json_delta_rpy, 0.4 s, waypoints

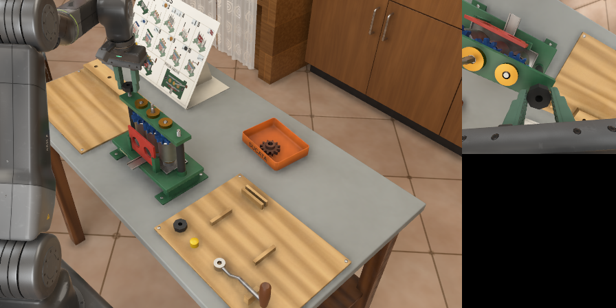R 576 318 212, 0 0 -100, -42 91 0, 34. Base. Camera -76 -620 994, 55 48 -68, 66 -75 1

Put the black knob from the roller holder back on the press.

{"arm": {"position": {"x": 0.0, "y": 0.0, "z": -10.0}, "grip": 0.00}, "base": {"forward": 0.1, "left": 0.0, "turn_left": 0.0}}
